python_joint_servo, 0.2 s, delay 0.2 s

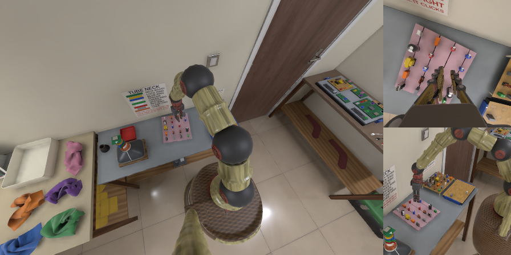R joints -14 32 33 81 -3 31 -8, 634 147 100, 5 -1 -100, 42 -91 3, 19. Torso joints 265. Camera 43 179 998, 47 -11 -88, -22 -97 0
arm.servo_j([-0.247, 0.557, 0.584, 1.412, -0.044, 0.538, -0.144])
arm.gripper.move(0.019)
torso.move(0.265)

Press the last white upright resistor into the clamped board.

arm.servo_j([-0.355, 0.717, 0.495, 1.208, -0.042, 0.654, 0.255])
